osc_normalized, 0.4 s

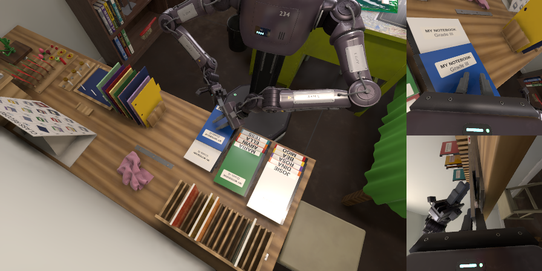R 395 -104 24, 78 63 0, 0 0 -100, 7. L 486 -99 50, 34 -64 -69, -61 -71 36, 24. Base. Camera 929 99 950, -37 -23 -90, -40 92 -8

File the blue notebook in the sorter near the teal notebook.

[0.000, 0.003, 0.028, 0.000, 0.000, 0.000, 1.00, -0.003, 0.006, 0.080, 0.000, 0.000, 0.000, 0.56, 0.000, 0.000, 0.000]
